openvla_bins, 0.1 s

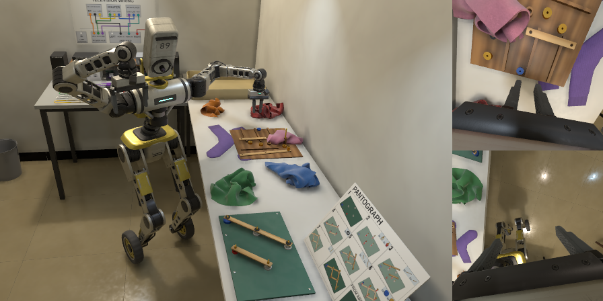R -360 -167 1387, -5 86 51, -79 28 -55, 110. L 178 -230 2107, -4 90 43, -98 6 -20, 27. Base. Camera 999, 5 -86 -51

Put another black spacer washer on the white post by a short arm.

128 128 128 128 128 128 255 144 131 135 116 131 127 62 128 128 128
